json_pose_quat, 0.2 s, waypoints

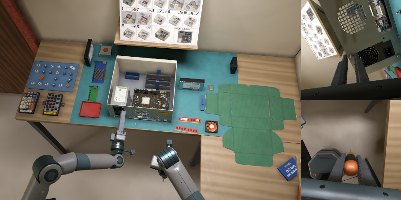R 497 -403 1066, 0 1 -100, -19 -98 -1, 29. L 804 -155 1006, 100 -1 0, 0 29 -96, 17. Base. Camera 200 -381 2401, 45 6 -89, 10 -99 -1
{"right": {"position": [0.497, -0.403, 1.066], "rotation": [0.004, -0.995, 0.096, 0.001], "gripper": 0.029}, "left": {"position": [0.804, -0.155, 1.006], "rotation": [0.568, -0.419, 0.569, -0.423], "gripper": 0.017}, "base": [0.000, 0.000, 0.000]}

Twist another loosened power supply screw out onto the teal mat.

{"right": {"gripper": 0.020}, "left": {"position": [0.819, -0.156, 1.006], "rotation": [0.582, -0.394, 0.587, -0.402]}}
